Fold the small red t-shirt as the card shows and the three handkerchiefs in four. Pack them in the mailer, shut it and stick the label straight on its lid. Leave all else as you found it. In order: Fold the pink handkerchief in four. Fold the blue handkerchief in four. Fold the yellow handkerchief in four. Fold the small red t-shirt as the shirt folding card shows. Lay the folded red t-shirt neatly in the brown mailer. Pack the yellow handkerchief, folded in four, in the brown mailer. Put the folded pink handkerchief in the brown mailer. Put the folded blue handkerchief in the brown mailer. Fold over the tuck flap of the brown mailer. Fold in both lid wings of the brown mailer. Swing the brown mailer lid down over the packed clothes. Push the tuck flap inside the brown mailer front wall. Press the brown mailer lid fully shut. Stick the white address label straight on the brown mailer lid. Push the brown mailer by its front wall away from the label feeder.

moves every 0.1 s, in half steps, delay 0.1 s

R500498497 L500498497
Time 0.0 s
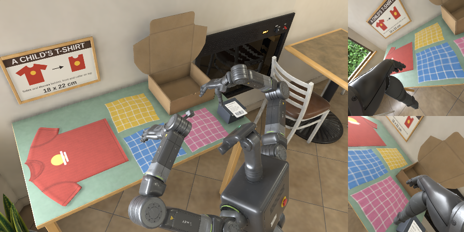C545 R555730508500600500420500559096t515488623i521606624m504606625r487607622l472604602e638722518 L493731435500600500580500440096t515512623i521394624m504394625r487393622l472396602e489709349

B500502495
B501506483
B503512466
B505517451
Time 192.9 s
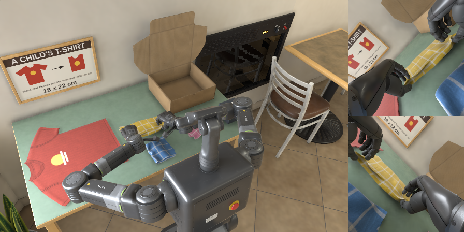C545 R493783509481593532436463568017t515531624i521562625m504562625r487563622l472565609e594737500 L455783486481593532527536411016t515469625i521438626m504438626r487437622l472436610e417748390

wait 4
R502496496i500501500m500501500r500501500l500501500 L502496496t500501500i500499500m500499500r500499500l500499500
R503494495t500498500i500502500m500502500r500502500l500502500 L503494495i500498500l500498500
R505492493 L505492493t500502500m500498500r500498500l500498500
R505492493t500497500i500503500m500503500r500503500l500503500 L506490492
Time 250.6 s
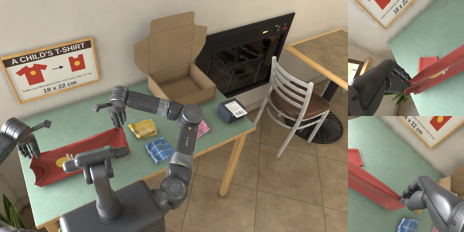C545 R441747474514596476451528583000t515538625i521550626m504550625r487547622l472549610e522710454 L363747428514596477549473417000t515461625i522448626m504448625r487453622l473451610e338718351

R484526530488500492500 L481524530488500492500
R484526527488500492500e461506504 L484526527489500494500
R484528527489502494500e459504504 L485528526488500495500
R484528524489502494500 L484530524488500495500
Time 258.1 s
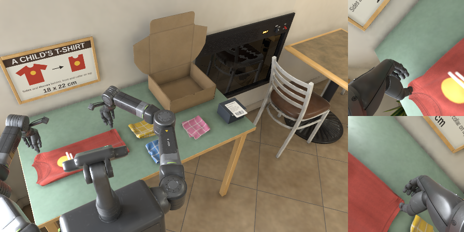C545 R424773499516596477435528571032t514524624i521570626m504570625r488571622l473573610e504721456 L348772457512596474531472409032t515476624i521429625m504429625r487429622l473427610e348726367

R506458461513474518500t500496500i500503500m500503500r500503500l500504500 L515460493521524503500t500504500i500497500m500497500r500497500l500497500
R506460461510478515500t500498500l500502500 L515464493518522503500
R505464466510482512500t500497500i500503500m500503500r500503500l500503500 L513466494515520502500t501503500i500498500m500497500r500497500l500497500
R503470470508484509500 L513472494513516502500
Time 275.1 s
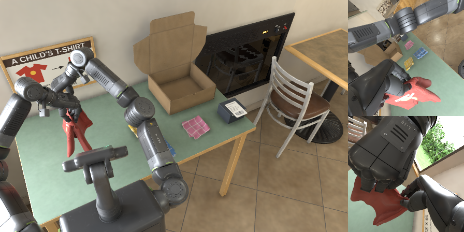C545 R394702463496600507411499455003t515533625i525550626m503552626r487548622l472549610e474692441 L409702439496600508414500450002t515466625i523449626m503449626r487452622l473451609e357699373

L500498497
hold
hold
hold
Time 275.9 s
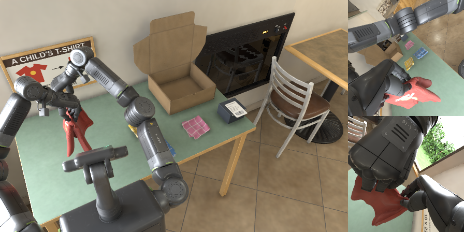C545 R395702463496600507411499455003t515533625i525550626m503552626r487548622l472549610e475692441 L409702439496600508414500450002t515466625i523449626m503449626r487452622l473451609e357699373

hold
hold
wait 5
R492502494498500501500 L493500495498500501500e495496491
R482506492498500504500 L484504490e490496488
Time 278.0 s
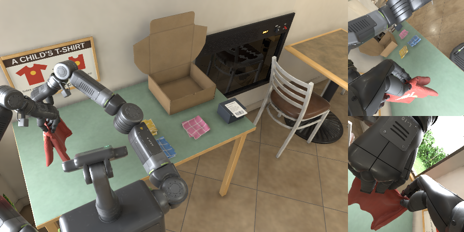C545 R370711455483599503410486458003t515533625i525550626m503552627r487548622l472549610e462697436 L385711431483599503416487448002t515466625i523449626m503449626r487452622l473451609e346704361

R464516486498502507500e474504483 L463516485498500507500
R467512486498502507500e474502483 L465510488497500505500
R473510487498502507500e476500478 L471508488497498505500
R475510487498500507500e474504480 L475510487498498507500e491504487
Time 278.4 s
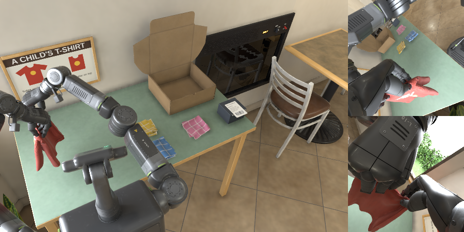C545 R362714452479598501411481459003t515533625i525550626m503552627r487548622l472549610e457698432 L376714428479598501417483448002t515466625i523449626m503449626r487452622l473451609e343705356

R480510489 L480510489
R482514494500502503500 L481514493497500503500
R489496496 L487496498
hold
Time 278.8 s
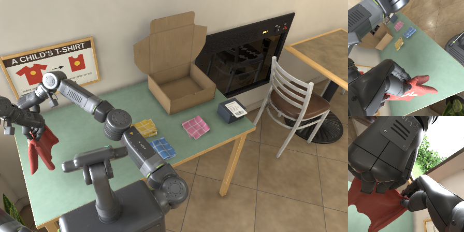C545 R356717450476597500411478460003t515534625i525550626m503552627r487548622l472549610e454699429 L371717426477597500417480447002t515466625i523449626m503449626r487452622l473451609e342707355

hold
hold
R506498498498500501500
hold
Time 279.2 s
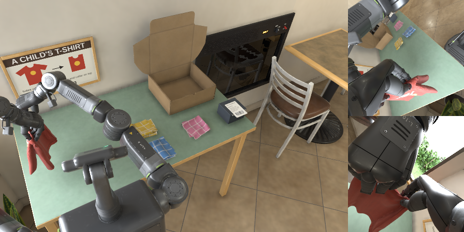C545 R356717450476597500411478460003t515534625i525550626m503552627r487548622l472549610e454699430 L371717426476597500417480447002t515466625i523449626m503449626r487452622l473451609e342707355

R504498499 L503496500
hold
L504496499501500502500
hold
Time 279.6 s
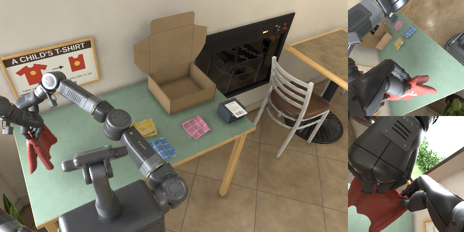C545 R356717450476597500411478460003t515534625i525550626m503552627r487548622l472549610e454699430 L371717426476597500417480447002t515466625i523449626m503449626r487452622l473451609e342707355

hold
hold
hold
B501496500
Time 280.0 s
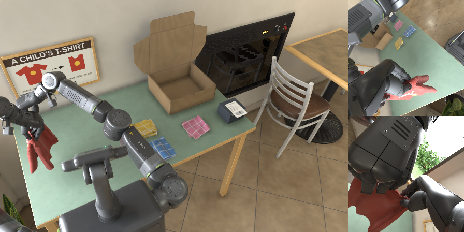C545 R356717450476597500411478460003t515534625i525550626m503552627r487548622l472549610e454699430 L371717426476597500418480447002t515466625i523449626m503449626r487452622l473451609e342707355

B503489500
R508498501500500500500 B505482500
B507475500
B509468500
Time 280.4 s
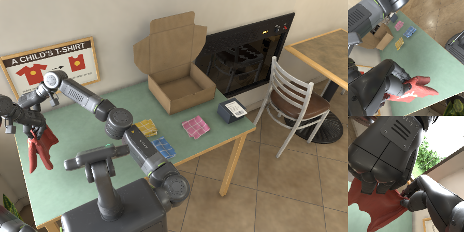C545 R360717454476597500411478460003t515534625i525550626m503552627r487548622l472549610e460699435 L375717430476597500417480447002t515466625i523449626m503449626r487452622l473451609e348706361

B510462500
B512457500
B513452500
B515446501
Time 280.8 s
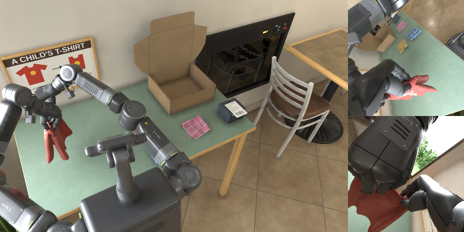C545 R373717467476597500411478460003t515534625i525550626m503552627r487548622l472549610e473699449 L388717443476597500418480447002t515466625i523449626m503449626r487452622l473451609e361706374

B516442501
B517438500
B517436500
B518435500
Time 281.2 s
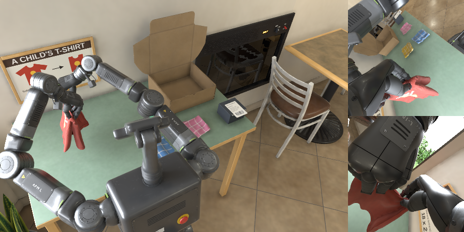C545 R392717486476597500411478460003t515534625i525550626m503552627r487548622l472549610e492699469 L406717462476597500418480447002t515466625i523449626m503449626r487452622l473451609e380706394

B518433500
B519432500
R503498497 B519431500
B519432500
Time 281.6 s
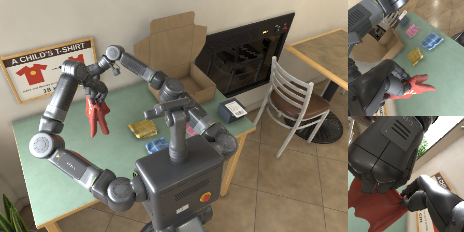C545 R413717508476597500411478460003t515534625i525550626m503552627r487548622l472549610e513699491 L427717484476597500418480447002t515466625i523449626m503449626r487452622l473451609e402707416

B518434500
B518435500
B517438501
B515443501
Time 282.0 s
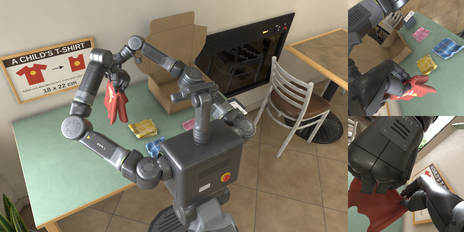C545 R434717530476597500411478460003t515534625i525550626m503552627r487548622l472549610e533699512 L449717506476597500418480447002t515466625i523449626m503449626r487452622l473451609e422707437

B514447500
B513452500
B512457500
B510463500
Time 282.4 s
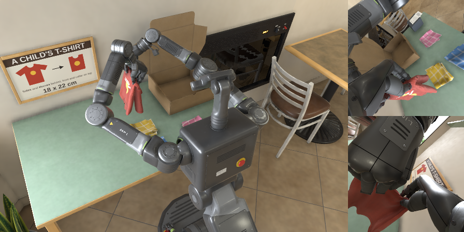C545 R451717547476597500411478460003t515534625i525550626m503552627r487548622l472549610e549699528 L465717523476597500418480447002t515466625i523449626m503449626r487452622l473451609e438707453

B508469500
B507475500
B505483500
B503490500
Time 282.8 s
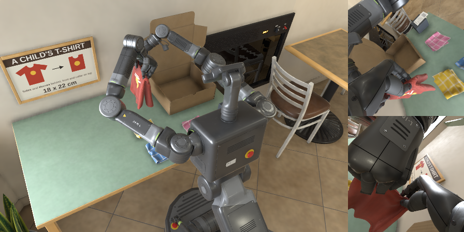C545 R460717557476597500411478460003t515534625i525550626m503552627r487548622l472549610e557699537 L475717532476597500418479447002t515466625i523449626m503449626r487452622l473451609e446707462

hold
hold
hold
hold
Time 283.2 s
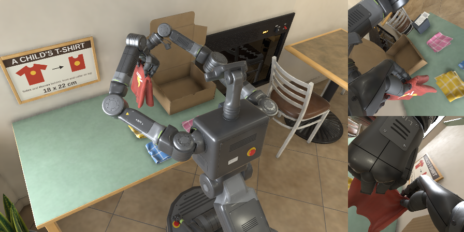C545 R460717557476597500411478460003t515534625i525550626m503552627r487548622l472549610e558699537 L475717533476597500418480447002t515466625i523449626m503449626r487452622l473451609e447707462

hold
hold
hold
hold
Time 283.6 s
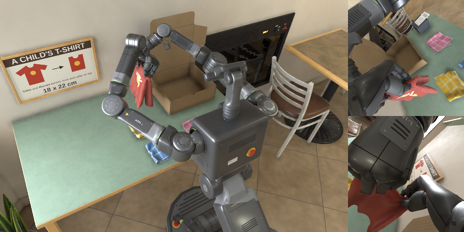C545 R461717558476597500411478460003t515534625i525550626m503552627r487548622l472549610e558699537 L475717533476597500418480447002t515466625i523449626m503449626r487452622l473451609e447707463

hold
hold
hold
hold
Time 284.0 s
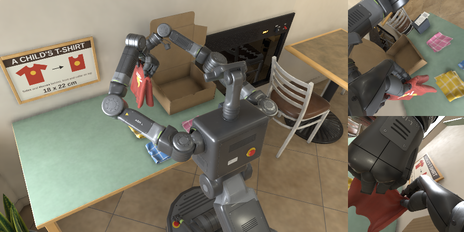C545 R461717557476597500411478460003t515534625i525550626m503552627r487548622l472549610e558699537 L475717533476597500418480447002t515466625i523449626m503449626r487452622l473451609e447707463

hold
hold
hold
hold
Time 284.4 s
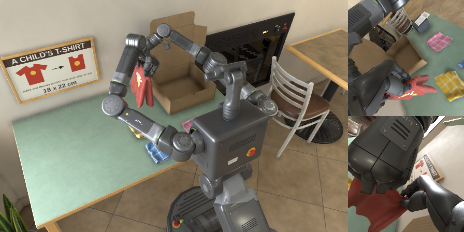C545 R461717557476597500411478460003t515534625i525550626m503552627r487548622l472549610e558699537 L475717533476597500418480447002t515466625i523449626m503449626r487452622l473451609e447707463

hold
hold
hold
hold
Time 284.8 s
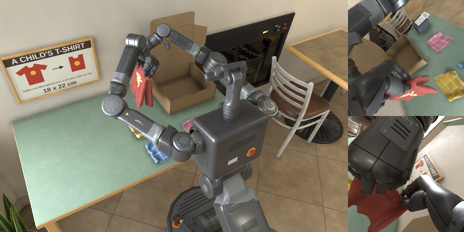C545 R461717557476597500411478460003t515534625i525550626m503552627r487548622l472549610e558699537 L475717533476597500418480447002t515466625i523449626m503449626r487452622l473451609e447707463

R503506503 L500506503
R501516507 L497514508
R498522510500500503500 L498520513500500503500
R499522511 L499522514
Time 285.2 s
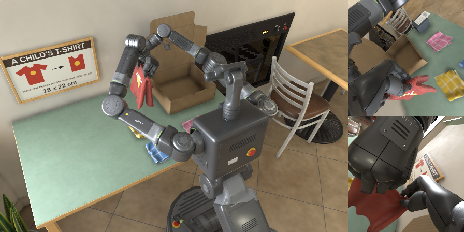C545 R460719559476597500411478460003t515534625i525550626m503552627r487548622l472549610e557700537 L474719535476597500418480447002t515466625i523449626m503449626r487452622l473451609e447708463

R502522514498500501500 L500522516498500504500
R503522513498500501500 L500522516
R506524510500500503500 L502524511
R509524511498500504500 L506524510498500501500
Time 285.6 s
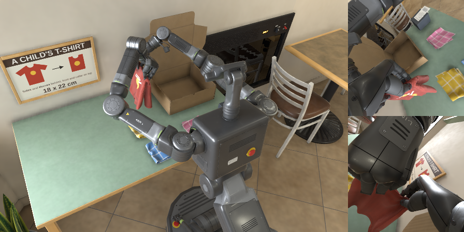C545 R459724562475597499412476460003t515534625i525550626m503552627r487548622l472549610e556703537 L474724538474597499418478447002t515466625i523449626m503449626r487452622l473451609e447710465

R513522512498500504500 L512522511498500504500
R518522508497500505500 L516520510498500507500
R526522512497500508500e546524547 L522522510497500508500
R533522514497500508500 L529522515495500507500
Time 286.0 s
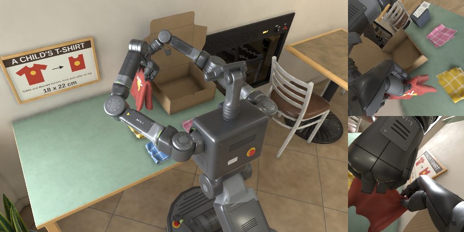C545 R461730564471596497412472460003t515534625i525550626m503552627r487548622l472549610e564709545 L475730540471596497419474448002t515466625i523449626m503449626r487452622l473451609e448712467

R539520517495500507500 L537520518495500507500
R540520518494500508500 L540518521497500508500
R540518521494500508500t503525491 L540518521497500508500
R540518521495500507500 L540516521495500507500
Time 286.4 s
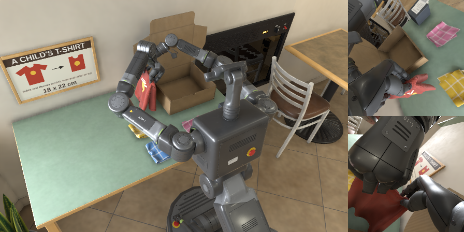C545 R469735568466594494414466462002t515534625i525550626m503553627r487548622l472549610e575715553 L483735545466594494420468449002t515466625i523449626m503449626r487452622l473451609e453712474

R540516518497500505500 L541514520495500507500
R541514520498500507500 L540514521498500507500e525492529
R540514521498500507500 L540512521498500507500
R541514523497500505500 L541514520497500505500
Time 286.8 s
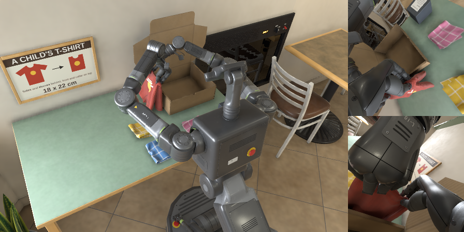C545 R477738573461592492416461462002t515534625i525550626m503553627r487548622l472549610e584720558 L491738549461592492422462450002t515466625i523449626m503449626r487452622l473451609e458711480

R540514521495498504500e530514511 L541514520498500504500
R538516520497498503500e531510508 L538516520
R537516518e529514506 L536516519
R537516518 L536516519
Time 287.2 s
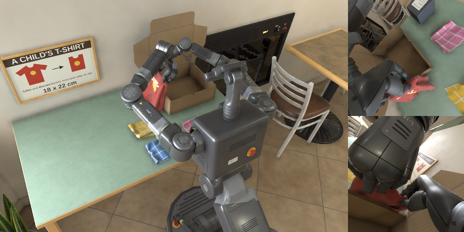C545 R485742578459591490417458463002t515534625i525550626m503553627r487548622l472549610e592723561 L499742554459591490423460450002t515466625i523449626m503449626r487452622l473451609e464711486

R537518518 L537518518500500500500
R536518519 L534518518
R534518518 L533518516
R533518516 L533518516
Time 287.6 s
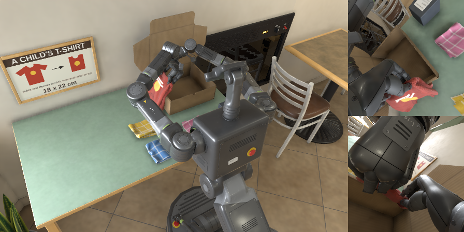C545 R492746582459591490417458463002t515534625i525550626m503553627r487548622l472549610e597727562 L506746559459591490423460450002t515466625i523449626m503449626r487452622l473451609e469713490

R532518515 L532518515
R529516515502500499500 L529518515502500499500
R527518513502500496500 L527518513503500497500
R526518512502500496500 L526518512503500497500
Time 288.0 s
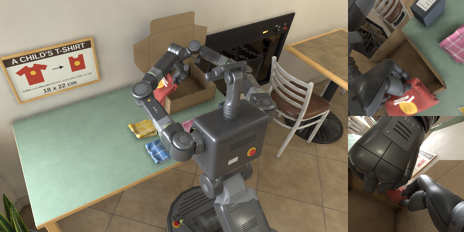C545 R499751586459591490417459463002t515534625i525550626m503553627r487548622l472549610e602729562 L513751562459591490423460450002t515466625i523449626m503449626r487452622l473451609e474715494

R523516512502500496500 L523516512503500497500
R523514512503500497500 L523514512502500496500
R522514510503500497500 L522514510502500496500
R521514509502500496500 L519514510503500497500
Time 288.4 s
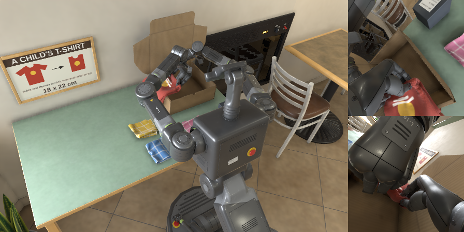C545 R504755589462592492416461462002t515534625i525550626m503553627r487548622l472549610e605731563 L518755566462592491422463450002t515466625i523449626m503449626r487452622l473451609e477718496

R518514508502500496500e506498500 L518514508503500497500
R517514507e508498501 L517512507503500497500
R515510505502500499500 L514512507
R512510505 L512510505502500499500
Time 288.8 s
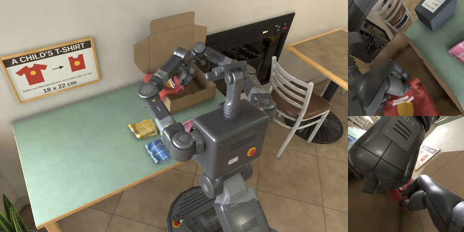C545 R508758592463593492415463462002t515534625i525550626m503553627r487548622l472549610e607731563 L522758568463593493421465449002t515466625i523449626m503449626r487452621l473451609e480720497

R507506502502500499500 L507504502
hold
R500496497
hold
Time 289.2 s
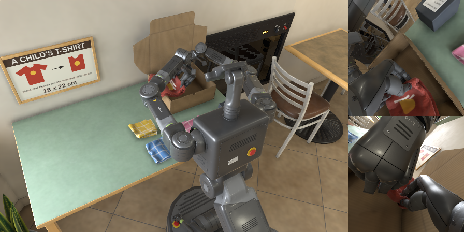C545 R510760593464593493415464461002t515534625i525550626m503553627r487548622l472549610e608731563 L524759569464593493421466449002t515466625i523449626m503449626r487452621l473451609e481720498

hold
L500498497
L499498496
R498496494 L498498494
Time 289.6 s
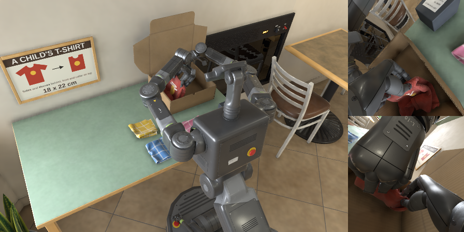C545 R510759593464593493415464461002t515534625i525550626m503553627r487548622l472549610e608731563 L524759569464593493421466449002t515466625i523449626m503449626r487452621l473451609e480720498

hold
hold
R499498498
hold
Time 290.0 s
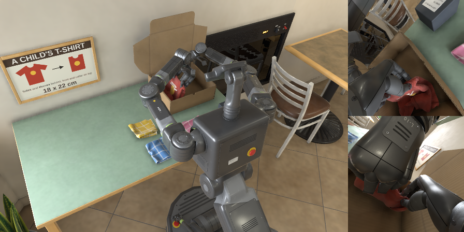C545 R509759592464593493415464461002t515534625i525550626m503553627r487548622l472549610e607731563 L523759569464593493421466449002t515466625i523449626m503449626r487452621l473451609e480720498

R500498497
hold
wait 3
R502498499 L500498497500500497500
R506500500502500499500 L504500499
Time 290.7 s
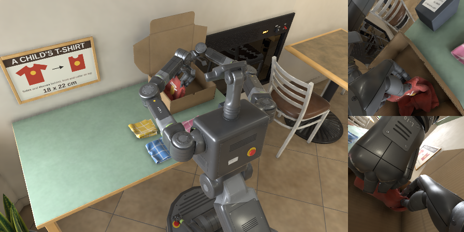C545 R510759593464593493415464461002t515534625i525550626m503553627r487548622l472549610e608731563 L523759569465593493421466449002t515466625i523449626m503449626r487452621l473451609e480720498

R507502502502500496500 L507502502502500499500
R507502502 L510502502502500499500
R507500502502500499500 L508502501503500497500e503498503
R508502503503500497500 L508502501502500496500
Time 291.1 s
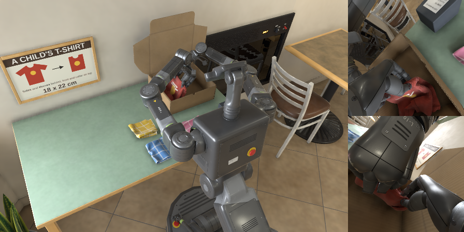C545 R511760594466594494414466461002t515534625i525550626m503553627r487548622l472549610e608731563 L525760570466594494420468449002t515466625i523449626m503449626r487452621l473451609e481721498

R508502503 L507500502502500496500
R507502502502500496500 L508502503
R510502502 L510502502503500497500
R507502502503500497500 L510502502
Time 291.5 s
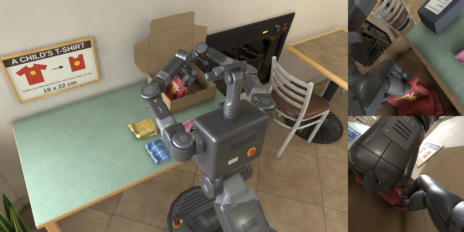C545 R513761595468595495414469461002t515534625i525550626m503553627r487548622l472549610e609731563 L527761571468595495420470448002t515466625i523449626m503449626r487452621l473451609e482721498

R508504503 L507502502503500497500e504496502
R507504502502500496500 L507504502e504492502
R508502503 L507502502502500496500e504494502
R507502502503500497500 L510502502e507498502
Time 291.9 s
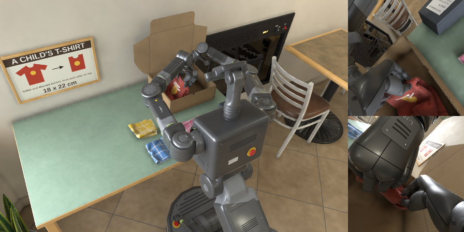C545 R515763596470595496413471460002t515534625i525550626m503553627r487548622l472549610e609731563 L529763572470595496419472448002t515466625i523449626m503449626r487452622l473451609e482721499

R507502502 L508502501502500496500e505498503
R508504501502500499500 L508504501e504498502
R507502502502500496500 L507502502503500497500e503498503
R507502502 L508502503e505498503
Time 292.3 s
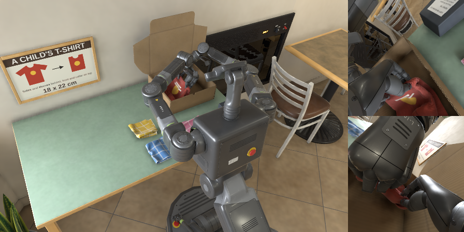C545 R517764597472596497412473460002t515534625i525550626m503553627r487548622l472549610e610731563 L531764573472596497418475448002t515466625i523449626m503449626r487452621l473451609e483720499

R507502502 L507502502503500497500e505500503
R510502502503500497500 L507502502502498496500e504498502
R510502502 L508504501
R507504502502500496500 L508504501502500499500
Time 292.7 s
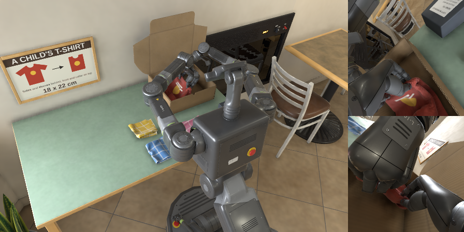C545 R519765598473596499412475460002t515534625i525550626m503553627r487548622l472549610e611731563 L533765574474597498418477447002t515466625i523449626m503449626r487452621l473451609e483719499

R507504502502500496500 L507502502503500497500
R507504502 L506504500502500496500
R507504502503500497500 L506504500502500496500
R507504502 L508504501503500497500
